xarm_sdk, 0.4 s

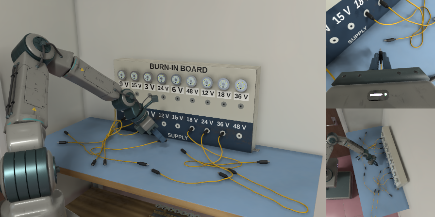R 645 105 57, 55 -31 -77, -48 -88 1, 11. Base. Camera -253 -696 545, 72 63 -29, 66 -75 -2
arm.set_servo_cartesian([645.5, 105.1, 57.3, 179.1, -39.5, -28.0])
arm.set_gripper_position(85)
base.move(0.0, 0.0, 0.0)

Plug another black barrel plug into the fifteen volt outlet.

arm.set_servo_cartesian([683.1, 110.2, 65.9, 179.8, -39.6, -3.8])
arm.set_gripper_position(0)
